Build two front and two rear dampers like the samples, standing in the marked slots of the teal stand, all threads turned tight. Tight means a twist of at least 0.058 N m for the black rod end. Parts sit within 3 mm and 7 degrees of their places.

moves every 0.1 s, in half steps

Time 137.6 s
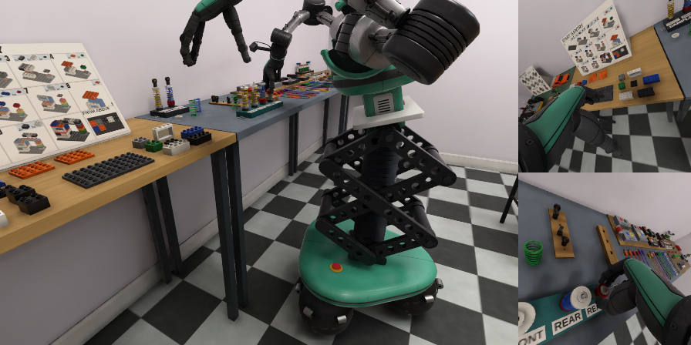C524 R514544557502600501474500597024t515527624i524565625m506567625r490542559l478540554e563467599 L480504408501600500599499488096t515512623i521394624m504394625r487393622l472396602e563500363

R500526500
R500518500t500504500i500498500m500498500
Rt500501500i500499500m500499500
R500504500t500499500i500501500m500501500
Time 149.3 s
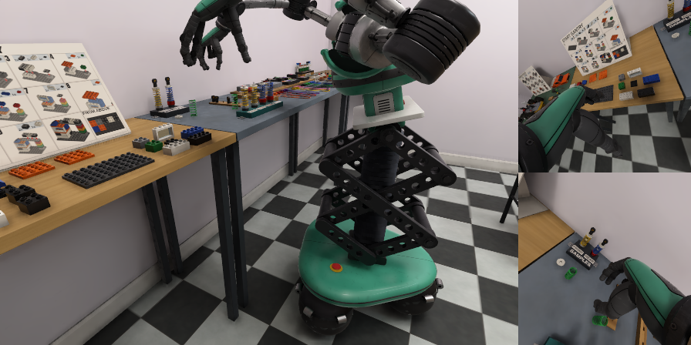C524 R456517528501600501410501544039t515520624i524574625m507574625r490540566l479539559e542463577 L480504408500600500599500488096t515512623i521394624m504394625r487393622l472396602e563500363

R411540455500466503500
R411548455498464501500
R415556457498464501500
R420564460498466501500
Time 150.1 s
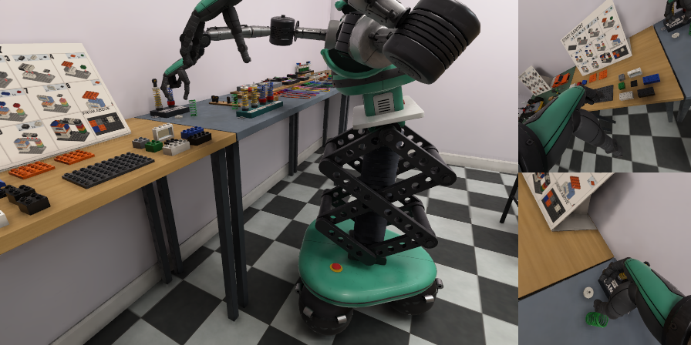C524 R427543514501600500400501498039t515520624i524574625m507574625r490540566l479539559e526487555 L480504408501600500599499488096t515512623i521394624m504394625r487393622l472396602e563500363

R488552494500484503500
R498534497501490502500e497532502
R500518500500494500500
hold
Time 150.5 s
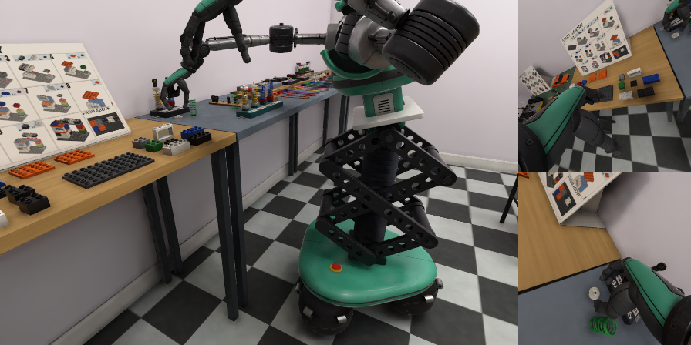C524 R425549513501600501400501491039t515520624i524574625m507574625r490540566l479539559e525494554 L480504408501600500599499488096t515512623i521394624m504394625r487393622l472396602e563500363

hold
hold
hold
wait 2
R501500502
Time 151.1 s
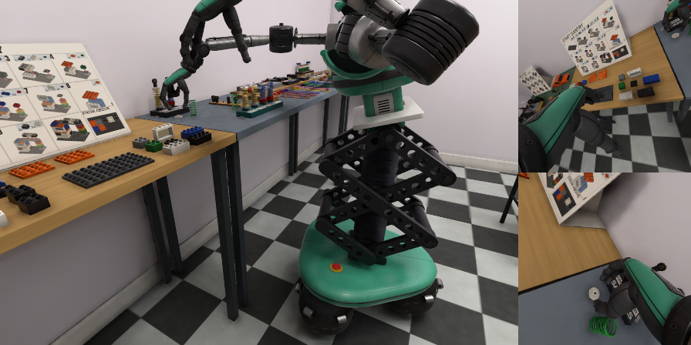C524 R425549513501600500400501491039t515520624i524574625m507574625r490540566l479539559e525494555 L480504408501600500599499488096t515512623i521394624m504394625r487393622l472396602e562500363

hold
hold
hold
R500516500
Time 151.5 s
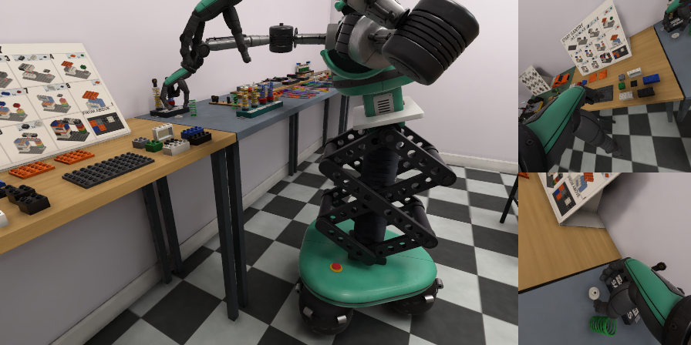C524 R426549513501600500400501491039t515520624i524574625m507574625r490540566l479539559e525494555 L480504408501600500599499488096t515512623i521394624m504394625r487393622l472396602e562500363

R500530500e499528498
R500538500e502538499
R500536500t500502500i499498500m500497500e502536499
R500526500t500504500i499496500m500495500
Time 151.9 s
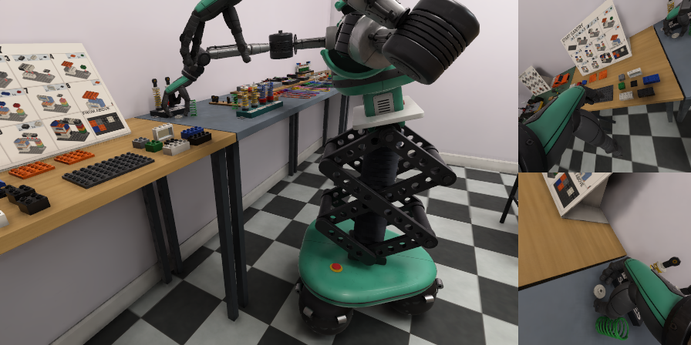C524 R426557513501600500400501491037t515521624i524573625m507573625r490540566l479539559e525500554 L480504408501600500599499488096t515512623i521394624m504394625r487393622l472396602e563500363

R502514499i500496500
R500504500t500503500i500496500m500495500
Rt500503500i500496500m500495500
Ri500496500
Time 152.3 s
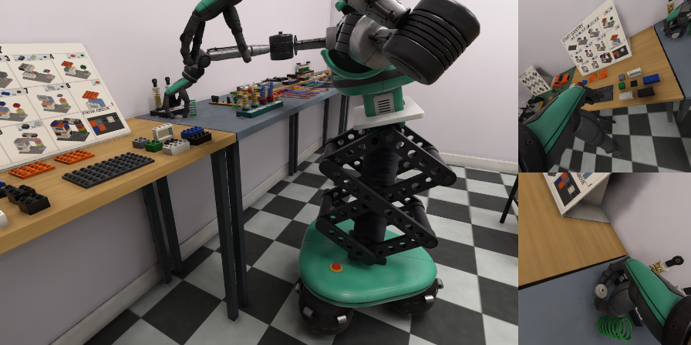C524 R425557513500600500400500491029t515524624i524569625m507566625r490540566l479539559e525501554 L480504408500600500599500488096t515512623i521394624m504394625r487393622l472396602e563500363

Rt500503500i500496500
Rt500504500
Rt500501500i499500500
Rt500504499i500498499m500498499r500500499
Rt500505499r500500497l500500498
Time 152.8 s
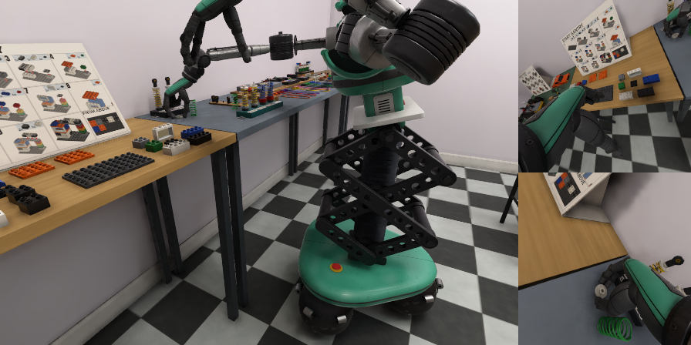C524 R426557513500600500400500491025t515525624i523566625m507565625r490540566l479539559e525501554 L480504408501600500599499488096t515512623i521394624m504394625r487393622l472396602e563500363

Ri500498500m500497500
Rr500500497l501500497
R500500500r500500497
R500486500i500499500l500501498
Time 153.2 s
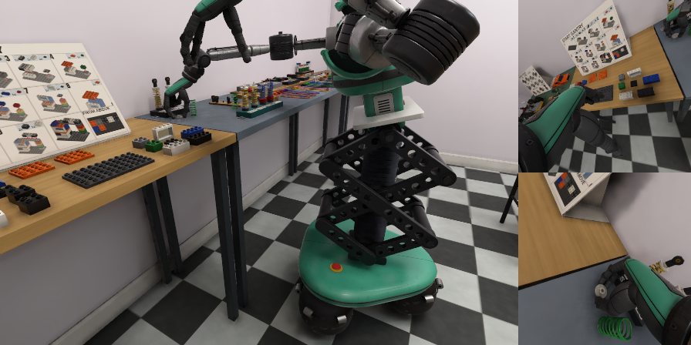C524 R426557513500600500400500491023t515526624i524565625m507564625r491540562l479539556e525501554 L480504408501600500599499488096t515512623i521394624m504394625r487393622l472396602e563500363

R501466502500498500500i500498499m500497499r499501498
R502436503500492500500i500498500l500501499
R509414506500488500500
R528402514500486500500
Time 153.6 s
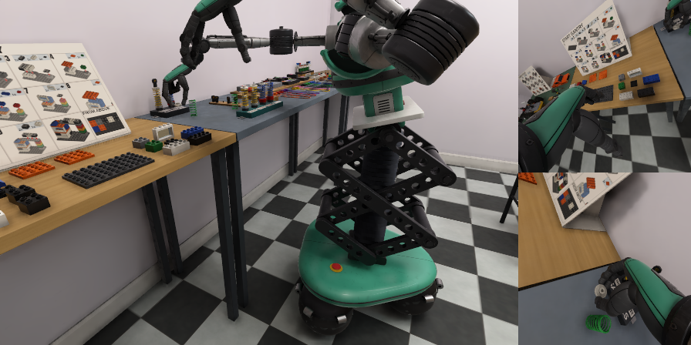C524 R427543514500600501401500485023t515526624i524565625m507564625r490541560l479540555e525497557 L480504408501600500599499488096t515512623i521394624m504394625r487393622l472396602e563500363

R545402523500484500500e523454570
R565412533500482500500
R580426540499482498500
R591442547499484498500
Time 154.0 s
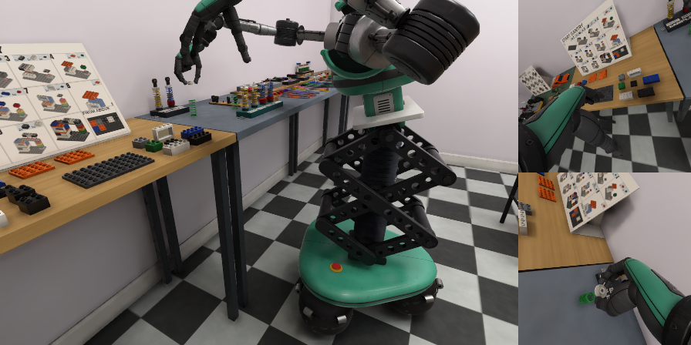C524 R441526521500600500404500473023t515526624i524565626m507564625r490541560l479540555e532489574 L480504408501600500599499488096t515512623i521394624m504394625r487393622l472396602e563500363

R596454550499484498500
R601464551500484497500e568490589
R604472551500484497500e573494583
R604480551499482498500e579500578
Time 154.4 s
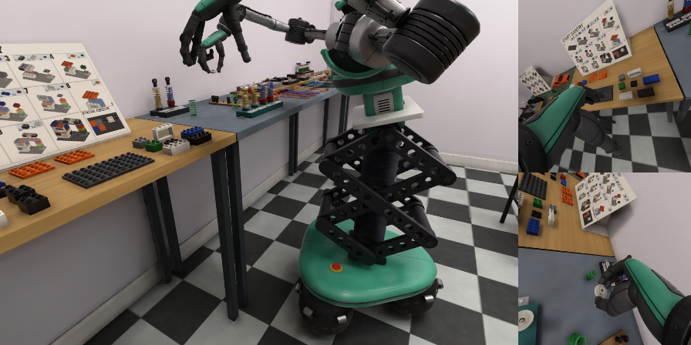C524 R462519531499600501407500463023t515526624i524565626m507564625r490541560l479540555e546487593 L480504408501600500599499488096t515512623i521394624m504394625r487393622l472396602e563500363

R605488553499482498500
R605494553500484497500
R605498553500484497500
R605504553500482497500
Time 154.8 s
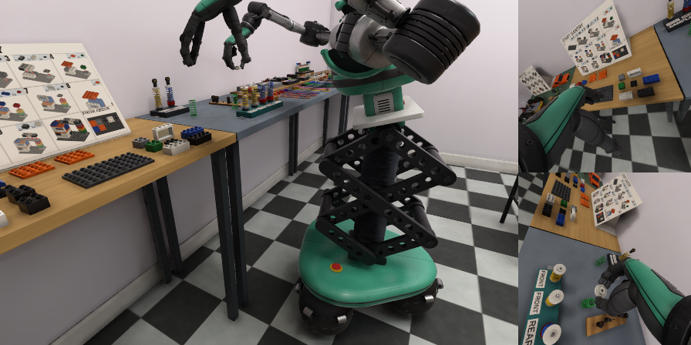C524 R484517542499600500412499452023t515526624i524565626m507564625r490541560l479540555e564489607 L480504408501600500599499488096t515512623i521394624m504394625r487393622l472396602e563500363

R605508553500482497500
R605516553499484496500
R601522551499484496500
R588528544499484498500
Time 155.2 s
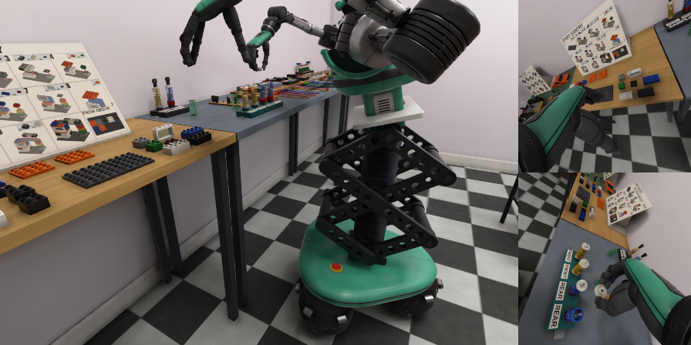C524 R505520552500600500419500442023t515526624i524565626m507564625r490541560l479540555e588493614 L480504408501600500599499488096t515512623i521394624m504394625r487393622l472396602e563500363

R571532534499488498500
R547532522500492497500
R524526512500494497500
R508514504
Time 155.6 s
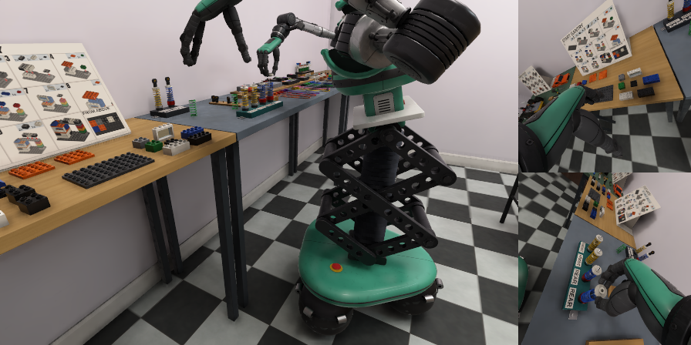C524 R514526556500600500422500437023t515526624i524565626m507564625r490541560l479540555e602495614 L480504408501600500599499488096t515512623i521394624m504394625r487393622l472396602e563500363

R501506502
hold
hold
R500502503496500498500
R498502504493500498500
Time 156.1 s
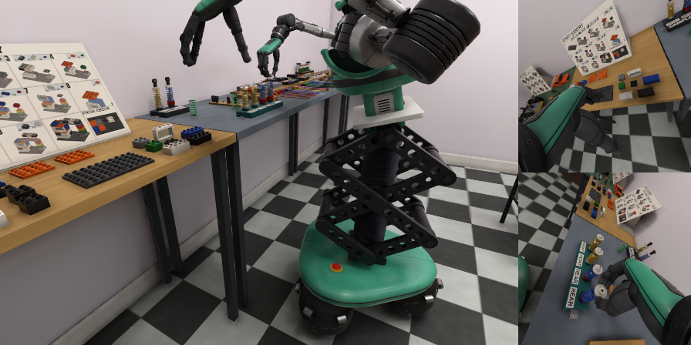C524 R514527557501600499422500437023t515526624i524565626m507564625r490541560l479540555e602495614 L480504408501600500599499488096t515512623i521394624m504394625r487393622l472396602e563500363

R498504501494500499500
R500506500
R500508500
R500506500
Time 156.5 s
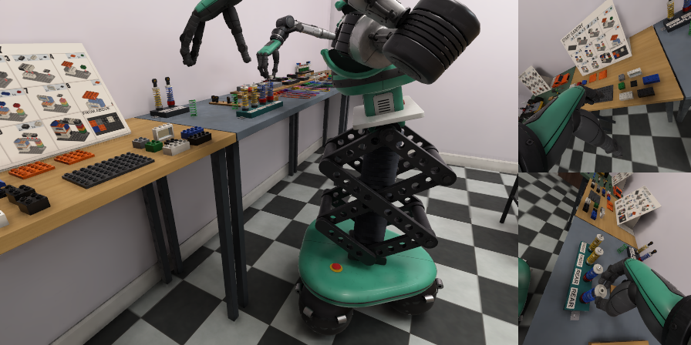C524 R514528557501600497422499437023t515526624i524565626m507564625r490541560l479540555e603495614 L480504408501600500599499488096t515512623i521394624m504394625r487393622l472396602e563500363

hold
hold
hold
R500508500
R500518500
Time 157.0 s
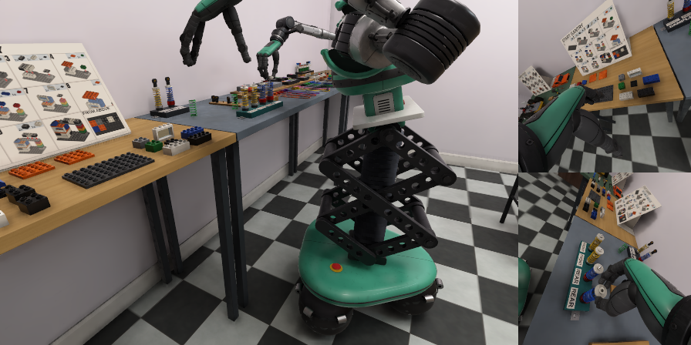C524 R513529557501600497422499437023t515526624i524565626m507564625r490541560l479540555e603495614 L480504408501600500599499488096t515512623i521394624m504394625r487393622l472396602e563500363

R502520499
R500516500
R500512500
R500508500t501502500m500498499
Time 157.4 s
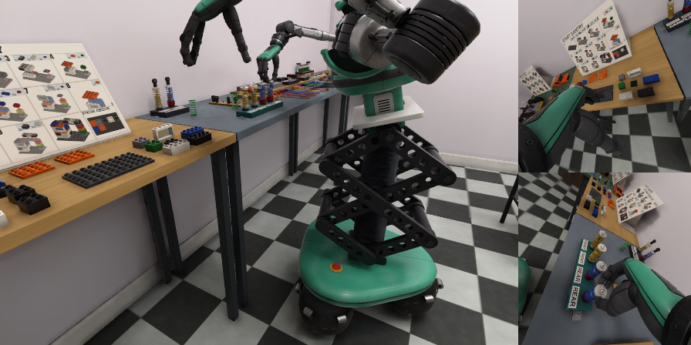C524 R513533557501600497422499437023t515526624i524565626m507564625r490541560l479540555e604496614 L480504408501600500599499488096t515512623i521394624m504394625r487393622l472396602e563500363

R500504500t500501500i500499500m500499500
R500504500t500499500i500501500m500501500
Rt500499500i500502500m500502500
Rt500498500i500503500m500503500
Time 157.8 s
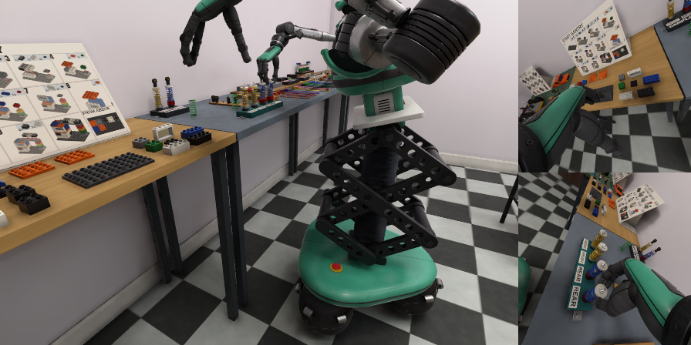C524 R513534557501600497422499437025t515525624i524566626m507564625r490541560l479540555e604496614 L480504408501600500599499488096t515512623i521394624m504394625r487393622l472396602e563500363

Rt500497500i500503500m500503500
Rt500494500i500507500m500508500r500500502l500500501
Ri500507500m500508500r500499503l500500502
Rt500498500i500505500l500500503
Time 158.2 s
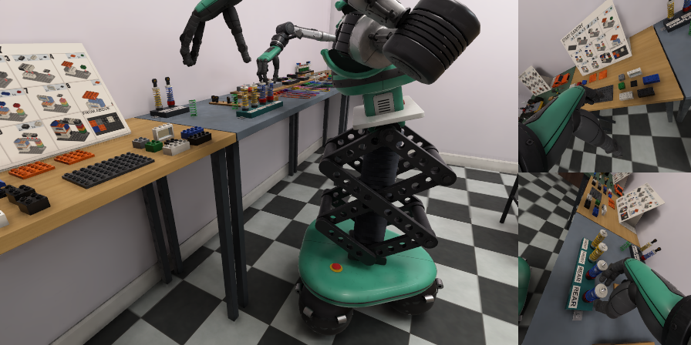C524 R513534557501600497422499437037t515520624i524572626m507572625r490541562l478540556e604496614 L480504408501600500599499488096t515512623i521394624m504394625r487393622l472396602e563500363

Rr500500502l500500502
R500494500r500500502l500500502
R500480500500496500500r500500502
R497460502500492500500t500504500i500496500m499497500r500500502l501499502
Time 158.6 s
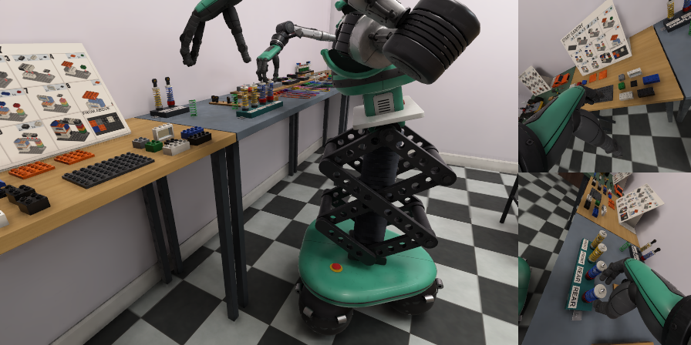C524 R513533557501600497423499437039t515520624i524574626m507574625r490540564l478540558e603496614 L480504408501600500599499488096t515512623i521394624m504394625r487393622l472396602e563500363

R485436506500486500500t500509500i500490500m499491500
R468424511500484500500t500511500i500488500m500488500e451484502
R444432519502480499500t500505499i500497499m500498499
R422450526503480500500t501515496i499493497m500493497r500500498l500500498
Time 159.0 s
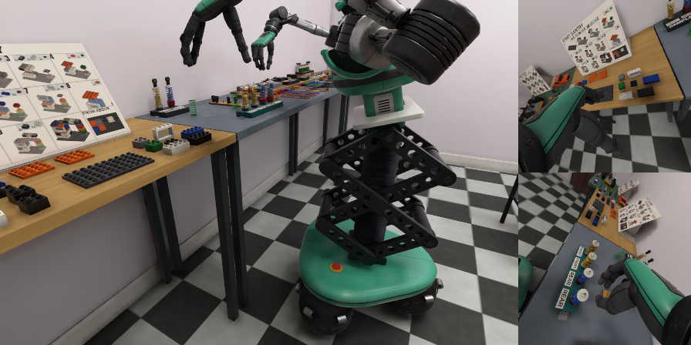C524 R507518559502600497431499428020t515530624i524564625m506565625r490540566l479539560e593493615 L480504408501600500599499488096t515512623i521394624m504394625r487393622l472396602e563500363

R404478532501478502500t500502500i500498500m500497500r501500500l500500499
R397504536501478502500t500504499i499496500m500496500r500500499
R396526539501478502500t501512496i499492498m500493498r500501498l500500498e404504472
R398540537501478502500t500498501i500501500m500500501r500500501l500500501e410504468
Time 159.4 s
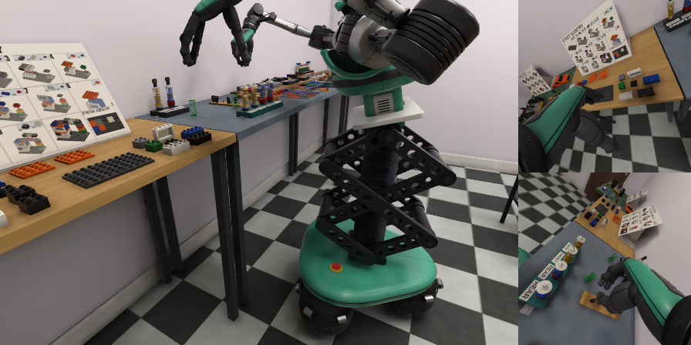C524 R486517567502600498443499418007t516538622i523559624m506560624r490540565l479539558e573494611 L480504408500600500599500488096t515512623i521394624m504394625r487393622l472396602e563500363

R401550538501476502500t501506499i500497499m500497499r500500499l500500499
R404560535504476502500t499490503i501505502m500503502r500500502l500500502
R407566533502478503500m500502501
R414572532502478503500t499493502
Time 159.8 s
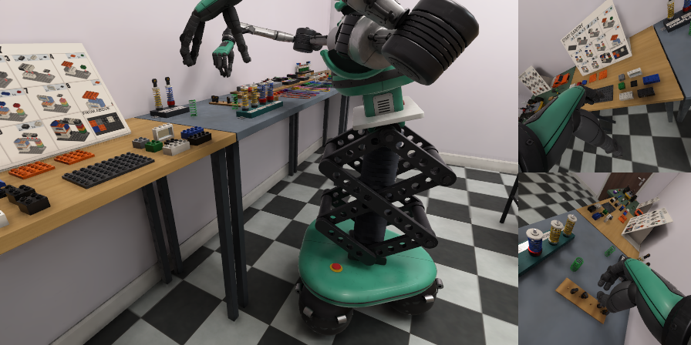C524 R466529574502600499458499409011t515535623i524561625m506560625r490540566l478539559e553496600 L480504408501600500599499488096t515512623i521394624m504394625r487393622l472396602e562500363

R428570527502480503500
R446566521504484502500
R468552511504488502500
R485538506502492503500
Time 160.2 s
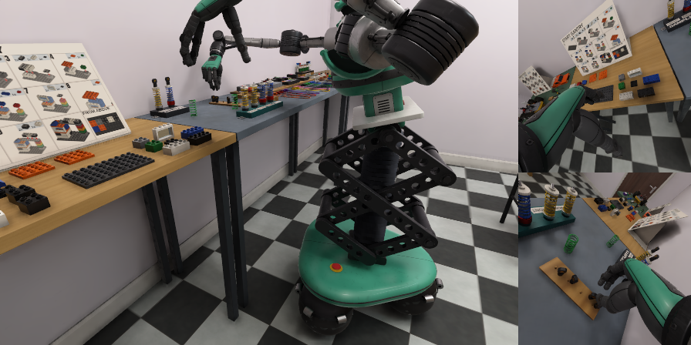C524 R454542578501600500470500405014t515532624i524562625m506561625r490541566l478539560e538498585 L479504408501600500599499488096t515512623i521394624m504394625r487393622l472396602e562500363

R496520505501496502500
R498506504
hold
hold
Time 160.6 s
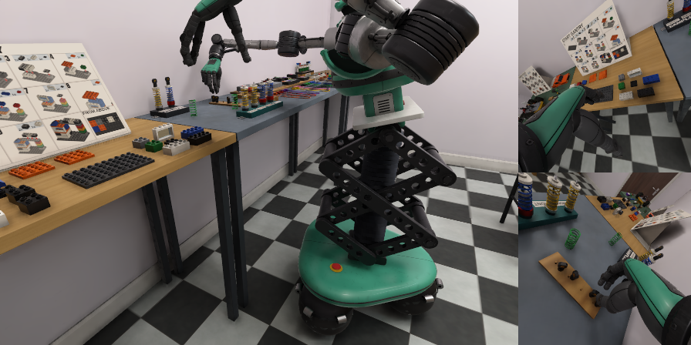C524 R453545579500600500472500404014t515532624i524562625m506561625r490541566l478539560e536499582 L480504408501600500599499488096t515512623i521394624m504394625r487393622l472396602e562500363

R501512502500510500500
R501526502500516500500
R501534502500512500500
R500530500t500503500i500497500m500498500
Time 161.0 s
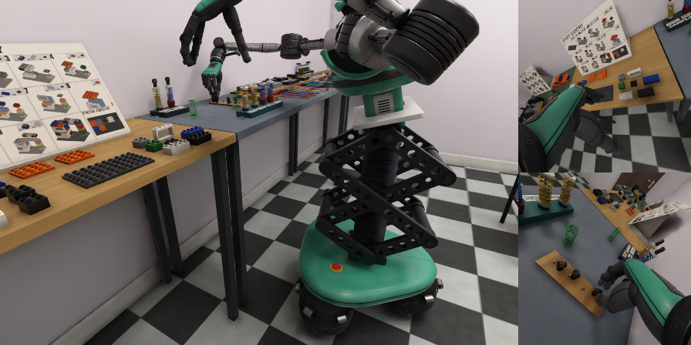C524 R453548579500600500466500406014t515532624i524562625m506561625r490541566l478539560e539502586 L480504408501600500599499488096t515512623i521394624m504394625r487393622l472396602e562500363

R500522500t500505500i500495500m500495500
R500510500t500505500i500495500
R500504500t500505500i500495500m500495500
Rt500499500i500495500m500495500
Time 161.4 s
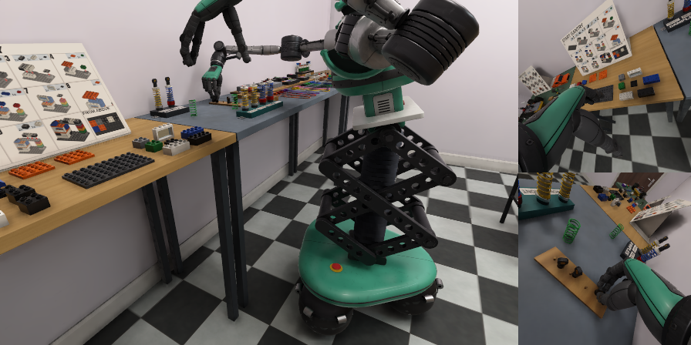C524 R453552579500600500465500406006t515536625i524557626m506557625r490541566l478539560e539503586 L480504408501600500599499488096t515512623i521394624m504394625r487393622l472396602e562500363

Rt500503499i499499499m500499499
Rt501508497i499498498m500498498r500500498l501500498
Rt501511496r500500497
Rt501510497i500497499m500497499l501501497
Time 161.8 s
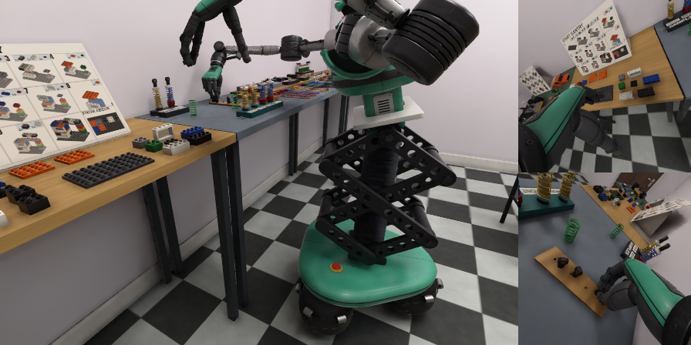C524 R453552579500600500465500406004t515537624i524557625m507556625r490541564l479539558e539504586 L480504408501600500599499488096t515512623i521394624m504394625r487393622l472396602e562500363

Rt501508498i499496499r500500497
Ri499495499m499496498r500500497l501500498
R502498499l500500498
R500490500r500500497l500500498e504488502
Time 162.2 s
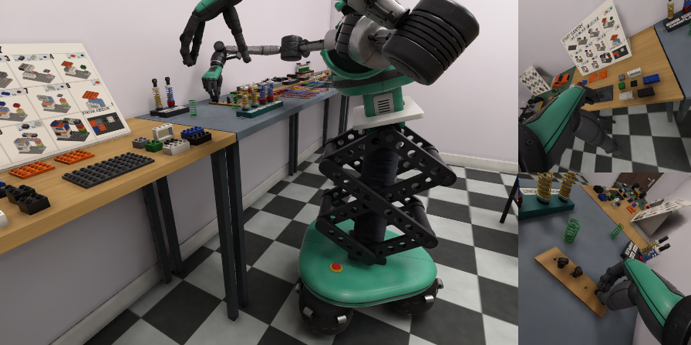C524 R453552579500600500465500406004t515537624i524556625m506556625r490540561l479540555e539504586 L480504408501600500599499488096t515512623i521394624m504394625r487393622l472396602e562500363

R500478500
R504458495r500500497l500501498
R511444484500498500500
R520428467500494500500
